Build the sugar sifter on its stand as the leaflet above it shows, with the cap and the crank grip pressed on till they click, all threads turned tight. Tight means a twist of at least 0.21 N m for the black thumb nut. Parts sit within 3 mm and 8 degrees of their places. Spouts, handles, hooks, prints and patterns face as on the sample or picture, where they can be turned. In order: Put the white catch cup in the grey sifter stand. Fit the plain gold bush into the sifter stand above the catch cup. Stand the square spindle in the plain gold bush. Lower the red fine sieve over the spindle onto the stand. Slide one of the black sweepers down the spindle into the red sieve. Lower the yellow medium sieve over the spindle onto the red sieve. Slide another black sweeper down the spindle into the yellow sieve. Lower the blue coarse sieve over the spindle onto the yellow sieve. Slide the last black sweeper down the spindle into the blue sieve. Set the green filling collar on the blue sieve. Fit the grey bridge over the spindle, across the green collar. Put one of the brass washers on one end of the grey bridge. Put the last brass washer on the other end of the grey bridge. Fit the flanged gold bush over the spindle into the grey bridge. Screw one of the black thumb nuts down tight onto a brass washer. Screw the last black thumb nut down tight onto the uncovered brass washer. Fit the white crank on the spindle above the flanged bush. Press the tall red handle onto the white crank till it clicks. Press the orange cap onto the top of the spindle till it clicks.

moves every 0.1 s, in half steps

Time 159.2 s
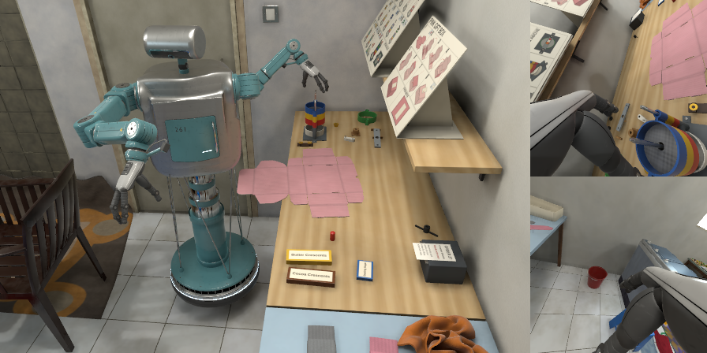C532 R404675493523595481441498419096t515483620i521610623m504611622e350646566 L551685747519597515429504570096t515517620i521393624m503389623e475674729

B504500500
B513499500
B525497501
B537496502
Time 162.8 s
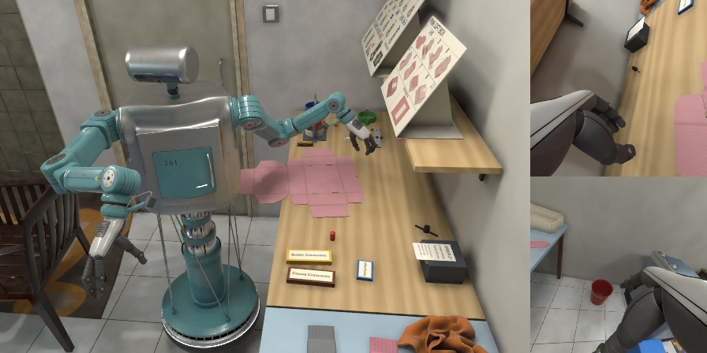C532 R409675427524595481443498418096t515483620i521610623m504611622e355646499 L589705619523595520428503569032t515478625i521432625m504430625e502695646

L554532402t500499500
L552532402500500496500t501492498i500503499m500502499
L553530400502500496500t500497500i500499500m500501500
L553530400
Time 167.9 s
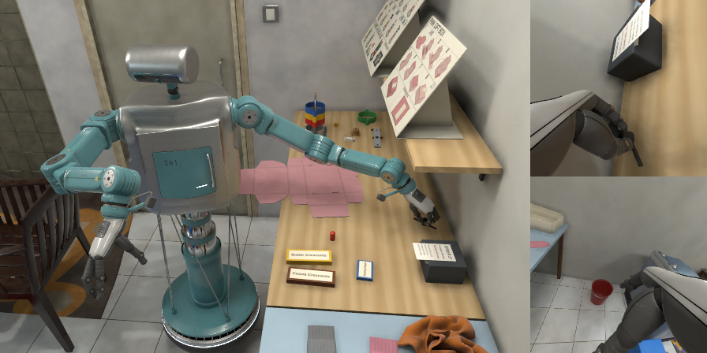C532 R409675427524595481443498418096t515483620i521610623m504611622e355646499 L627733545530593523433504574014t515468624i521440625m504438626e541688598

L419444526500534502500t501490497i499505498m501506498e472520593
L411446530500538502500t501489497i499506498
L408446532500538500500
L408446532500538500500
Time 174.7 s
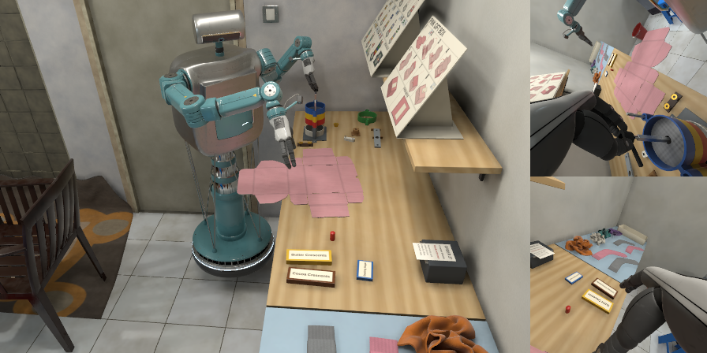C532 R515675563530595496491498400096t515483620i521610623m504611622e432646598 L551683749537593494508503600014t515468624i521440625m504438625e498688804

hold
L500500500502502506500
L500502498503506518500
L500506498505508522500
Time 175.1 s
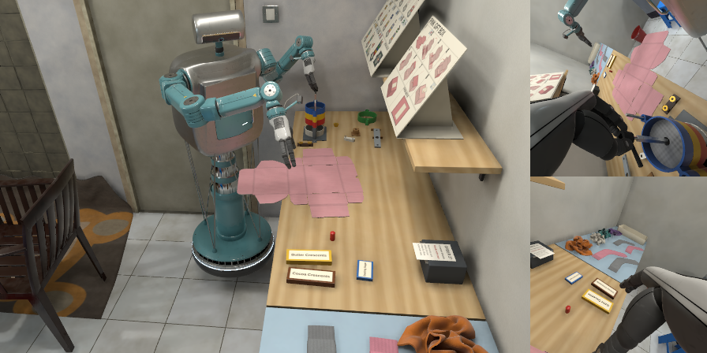C532 R515675563530595496491498400096t515483620i521610623m504611622e432646598 L551684749532595494510503599014t515468624i521440625m504438625e500686805

L500510500503506514500
L500510500502502506500
L500512500
L500512500
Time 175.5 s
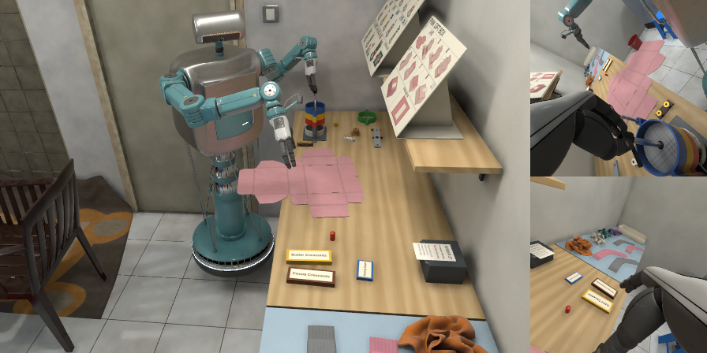C532 R515675563530595496491498400096t515483620i521610623m504611622e431646598 L550686749525597495513502599014t515468624i521440625m504438625e502684806

L500512500
L500510500
L500510500
L500508500
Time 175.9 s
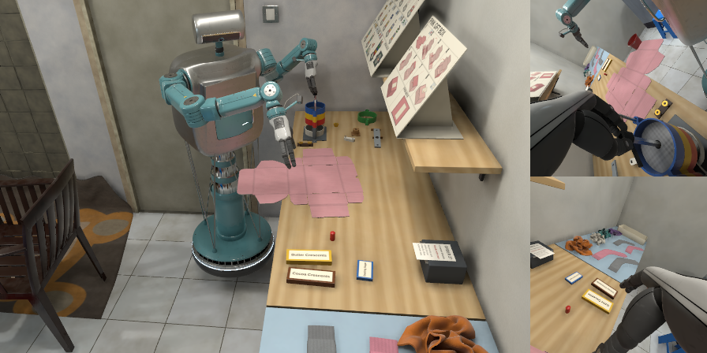C532 R515675563530595496491498400096t515483620i521610623m504611622e432646598 L550688749525597495513502599014t515468624i521440625m504438625e500686805

hold
hold
hold
L500516500
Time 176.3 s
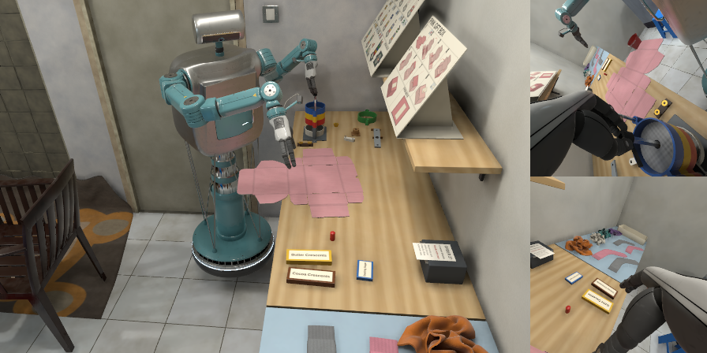C532 R515675563530595496491498400096t515483620i521610623m504611622e432646598 L550689749525597495513502599014t515468624i521440625m504438625e500686805

L500534500
L500554500
L502566500
L502570500
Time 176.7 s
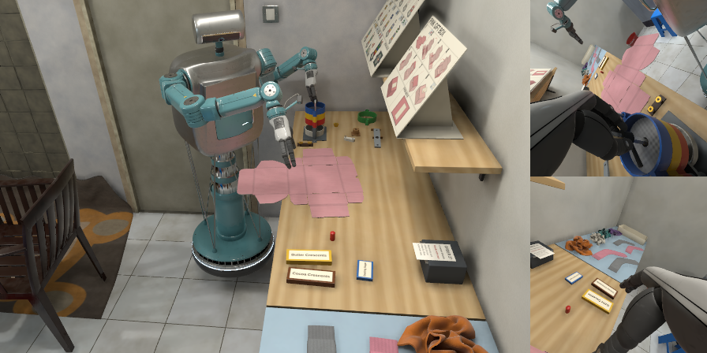C532 R515675563530595496491498400096t515483620i521610623m504611622e432646598 L551701749525597495513502599014t515468624i521440625m504438625e494691803

L500562502t500489497
L500542500t500488497i499504499m500506498
L500522500t500490497m500505498
L500508500t500492498i500503499
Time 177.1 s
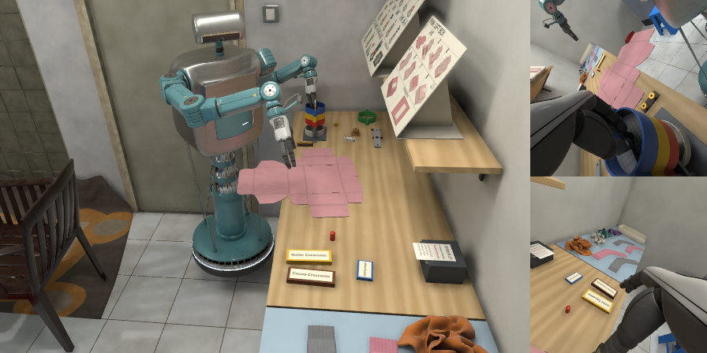C532 R515675563530595496491498400096t515483620i521610623m504611622e432646598 L551709749525597495513502599014t515468624i521440625m504438625e489694800

hold
hold
hold
L500500500
Lt500496499i500501500m500503499
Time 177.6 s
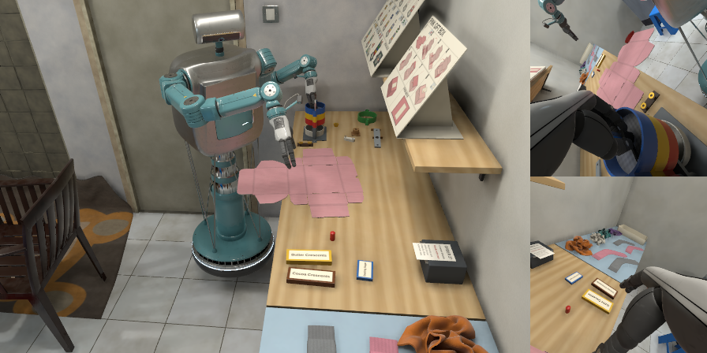C532 R515675563530595496491498400096t515483620i521610623m504611622e432646598 L551709749525597495512502599014t515468625i521440625m504438625e488694800

Lt500499500i499500500m500501500
Lt500501500i500499500m500499500
Lt500502500i500498500m500498500
Lt500502500i500498500m500498500
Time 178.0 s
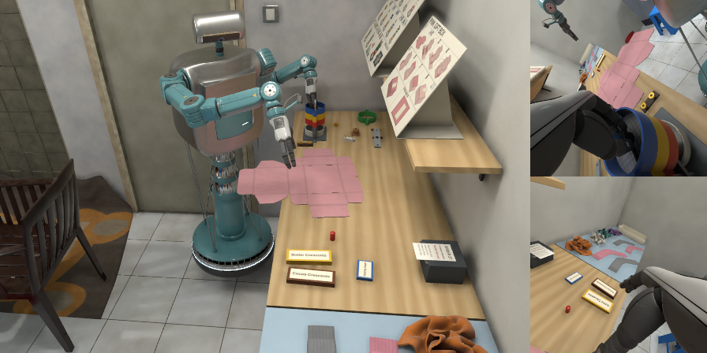C532 R515675563530595496491498400096t515483620i521610623m504611622e432646598 L551709749525597495513502599017t515470625i521439625m504437626e488694800

Lt500503500i500497500m500497500
Lt500504500i500496500m500497500
Lt500502500i500496500
hold
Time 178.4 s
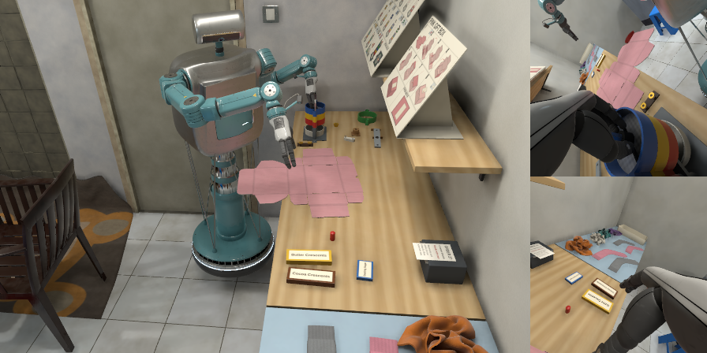C532 R515675563530595496491498400096t515483620i521610623m504611622e432646598 L551709749525597495513502599024t515473625i521435625m504433626e488694800

hold
hold
hold
L500484500t500504500i500496500m500496500
L500462500t500510500i500490500m500490500
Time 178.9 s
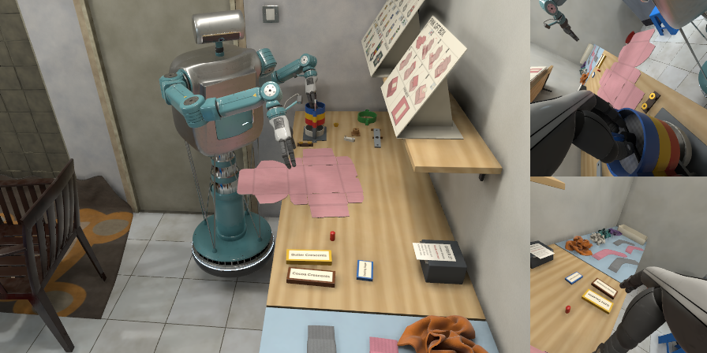C532 R515675563530595496491498400096t515483620i521610623m504611622e432646598 L551706749525597495512502599029t515475625i521431625m504431626e489694801

L500432500t500515500i500485500m500486500
L500412500t500517500i500483500m500483500
L508408502500496500500t500518500i500483500m500483500
L516418507498490502500t500518500i500483500m500483500
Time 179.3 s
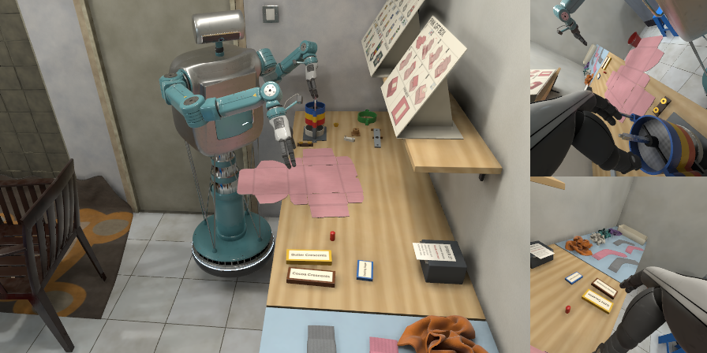C532 R515675563530595496491498400096t515483620i521610623m504611622e432646598 L552689749525597496511502599072t515496625i521410626m504410626e498687805

L529444513498480504500t500518499i500486500m500483500
L543472520496470506500t500517495i500484496m500483497
L559492525496464506500t500513495i500487495m500486496
L569504531496462506500t500508496i500492496
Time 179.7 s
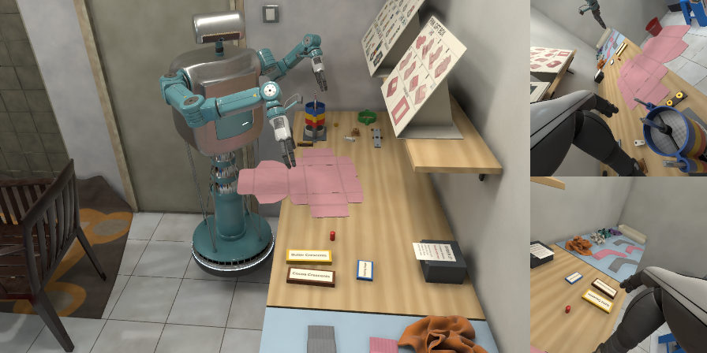C532 R515675563530595496491498400096t515483620i521610623m504611622e431646598 L561684754522598498489505599096t515517621i521393624m504390623e505683806

L581514534496460506500
L586524538496460506500
L586532538496460504500t500501500
L580540536498460504500
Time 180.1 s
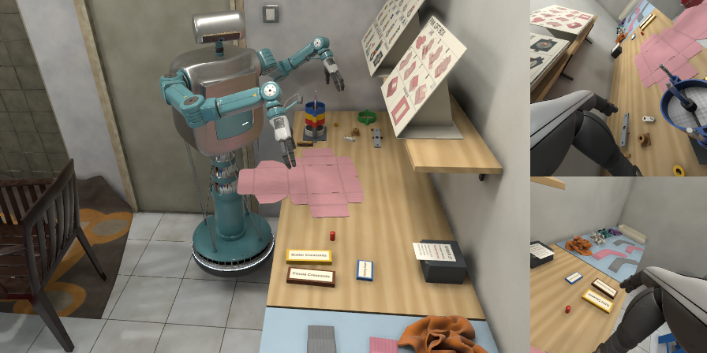C532 R515675563530595496491498400096t515483620i521610623m504611622e431646598 L579689762517598500461507592096t515518620i521392623m504388622e508682806

L575548533498460504500t500500499
L573554533496460504500e508502496
L571556531496460504500
L571558531496460504500
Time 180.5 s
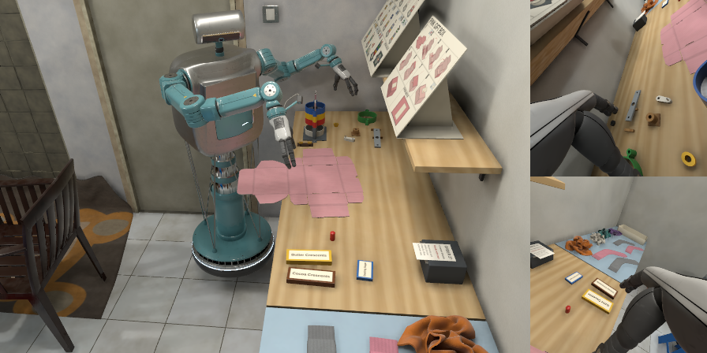C532 R515675563530595496491498400096t515483620i521610623m504611622e432646598 L593700769513599502436507577096t515518620i521392623m504388622e511682805

L569558531496460506500
L571556533498460506500
L571556533498460504500
L571556531496460504500
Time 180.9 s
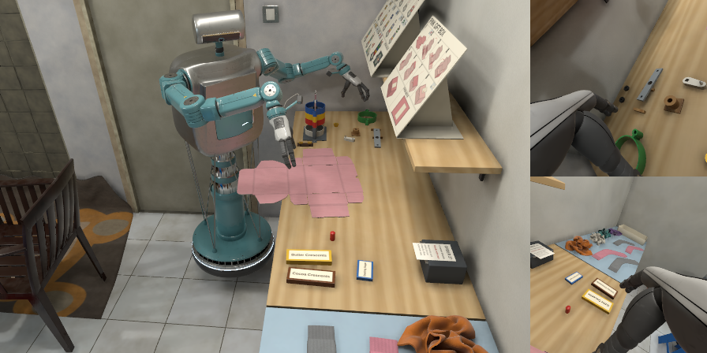C532 R515675563530595496491498400096t515483620i521610623m504611622e432646598 L608712776507600502417505555096t515518619i521392623m504388622e517683803

L569558531496460504500
L569556531496462504500
L567554531498462504500
L563550529498464504500
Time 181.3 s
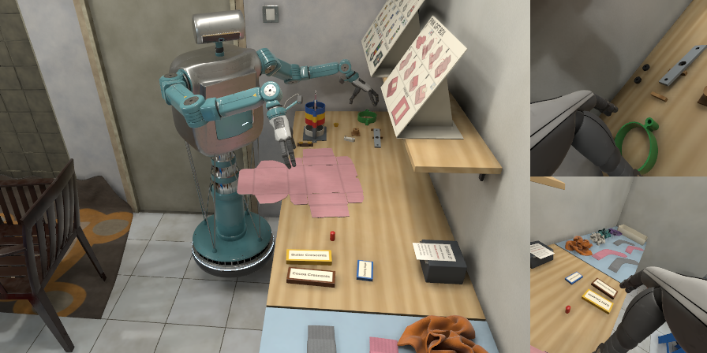C532 R515675563530595496491498400096t515483620i521610623m504611622e432646598 L622723783503600500405503530096t515518619i521392623m504388622e526683798

L549540522498472504500
L531526513498482502500
L516512505
hold
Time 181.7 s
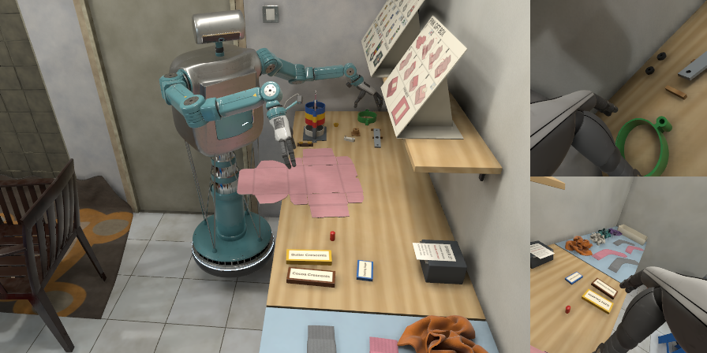C532 R515675563530595496491498400096t515483620i521610623m504611622e432646598 L627728785501600499402502519096t515518619i521392623m504388622e532682794

hold
L500500500
hold
L500510502
L502526502502498500500
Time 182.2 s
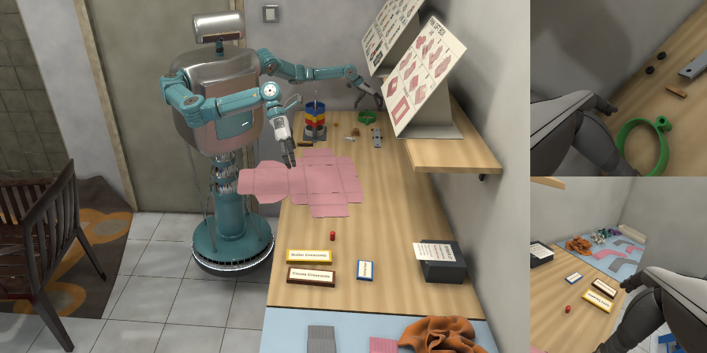C532 R515675563530595496491498400096t515483620i521610623m504611622e432646598 L627729786502600499402502519096t515518619i521392623m504388622e532683794

L502542502
L500552502
L500548502
L500536502
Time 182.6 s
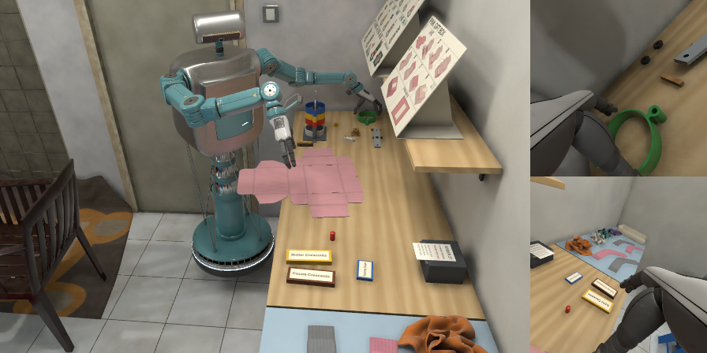C532 R515675563530595496491498400096t515483620i521610623m504611622e432646598 L628739786502600500402502518096t515518619i521392623m504388622e532685792

L502522500
hold
L500502500
hold
L500500500
Lt500499501i500504501m501503501
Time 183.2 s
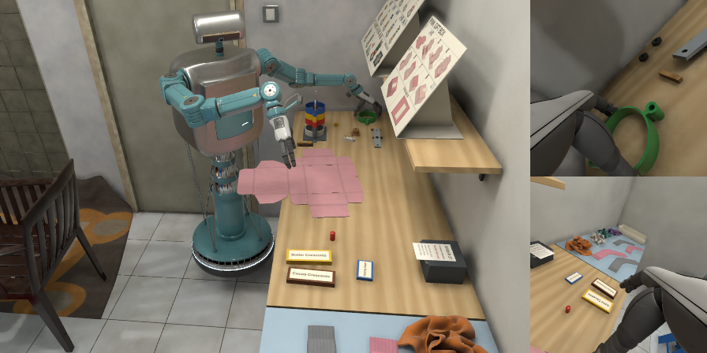C532 R515675563530595496491498400096t515483620i521610623m504611622e432646598 L628741786502600500402502518096t515518619i521392623m504388622e532686791

Lt500496503i500507503m501505503
Li500504502m500505503
Lt500494502i500498499m500505502
Lt500498501m500505501
